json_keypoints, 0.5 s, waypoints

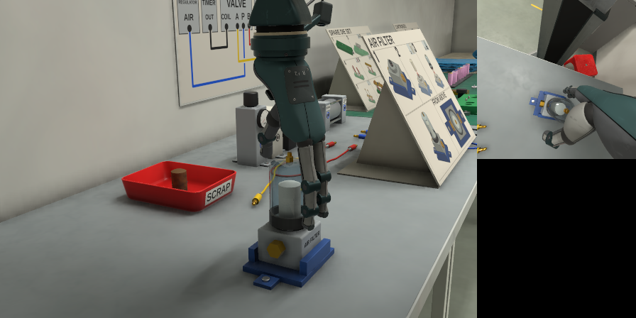R 363 89 125, 58 -16 -80, -77 22 -60, 96, tips 15 24 125, 25 135 106, 4 142 112. Camera -24 538 297, 69 -68 -27, -71 -70 -3
{"arm": {"points": [293.6, 108.8, 220.8, 407.7, 76.8, 159.9, 318.5, 101.8, 90.1], "thumb": [14.7, 24.5, 125.1], "index": [25.2, 135.4, 105.7], "middle": [4.1, 142.5, 111.7]}}

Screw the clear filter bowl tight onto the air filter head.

{"arm": {"points": [294.2, 87.2, 220.9, 409.1, 116.2, 159.9, 319.2, 93.5, 90.1], "thumb": [14.6, 24.4, 125.0], "index": [25.2, 135.3, 105.8], "middle": [4.5, 141.7, 111.3]}}
